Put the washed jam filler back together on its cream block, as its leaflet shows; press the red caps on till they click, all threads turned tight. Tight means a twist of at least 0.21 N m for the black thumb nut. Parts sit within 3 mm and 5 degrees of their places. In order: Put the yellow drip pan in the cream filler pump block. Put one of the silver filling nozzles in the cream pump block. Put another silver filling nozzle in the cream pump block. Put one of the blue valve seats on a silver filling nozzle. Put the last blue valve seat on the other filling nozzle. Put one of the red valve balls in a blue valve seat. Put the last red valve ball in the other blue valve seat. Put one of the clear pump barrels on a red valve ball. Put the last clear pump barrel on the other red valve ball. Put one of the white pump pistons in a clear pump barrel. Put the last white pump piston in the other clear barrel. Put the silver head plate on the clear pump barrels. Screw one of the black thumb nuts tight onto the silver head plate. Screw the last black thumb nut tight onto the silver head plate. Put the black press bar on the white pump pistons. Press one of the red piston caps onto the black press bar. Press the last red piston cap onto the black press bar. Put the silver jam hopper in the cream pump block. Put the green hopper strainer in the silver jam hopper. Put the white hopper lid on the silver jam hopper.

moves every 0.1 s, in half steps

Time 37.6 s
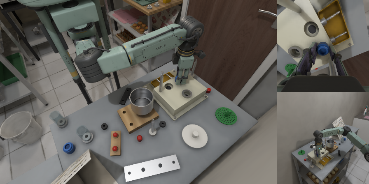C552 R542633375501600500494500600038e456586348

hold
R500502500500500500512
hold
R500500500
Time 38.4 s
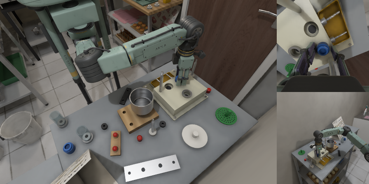C552 R542633375501600500494500600051e456586348

R499450498500502500500e501472512
R494418499500510500500e497458517
R487400499500522500500e494456519
R470388492499540498500e483464510
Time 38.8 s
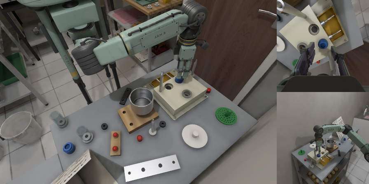C552 R541621374501600500499500600051e455578351

R447390484498556497506
R422406470498566497500
R405426460496566498500e405452501
R394444448497562500500e392460501
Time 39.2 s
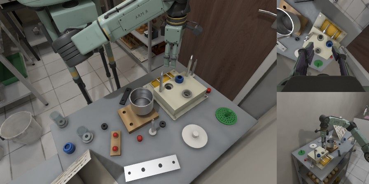C552 R525598369503600497544501590057e441569352

R390458443498554501500e392474501
R389470437500544500500e392488501
R386476434500538500500e394498502
R390482431501532502500e402506504
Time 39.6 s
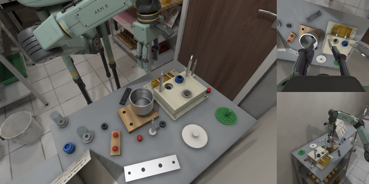C552 R502590356503600495572501570057e418566352

R390486429501526502500e409510506
R389490424501522502500e413516508
R389494424502520503500e417520511
R391498423502516503500e421516517
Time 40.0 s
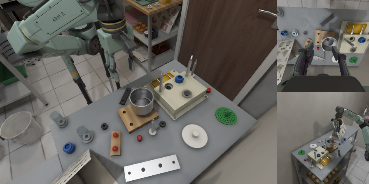C552 R479587341502600496583501556057e399569354

R394504424501514502500e424508525
R394510424501514502500e428510527
R393518422501514502500e435512527
R395528422501512502500e442520522
